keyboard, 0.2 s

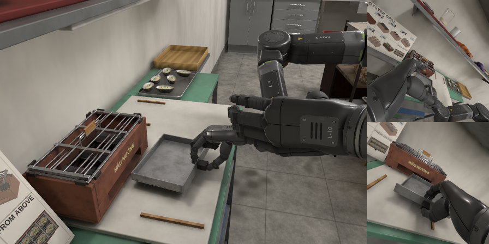R 47 481 645, -43 90 2, -85 -41 34, 26, tips 15 26 124, 23 67 126, 6 66 125, -10 43 56, -22 42 51. L 135 194 415, -2 23 97, 100 -8 4, 96, tips 15 12 123, 21 -106 124, 4 -106 125, -13 -107 122, -28 -104 102. Base. Camera 1397, -1 49 87, 100 1 0

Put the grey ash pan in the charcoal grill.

R> a12 f1 s38 i1 e1 x15 L> s1
